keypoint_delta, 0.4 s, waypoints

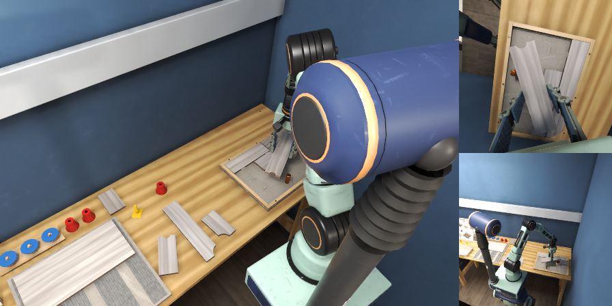R 230 862 850, -1 100 0, -92 0 39, 56. Base. Camera 975, 3 72 69, 100 -4 0

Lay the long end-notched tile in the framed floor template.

R614517510478500481530501521
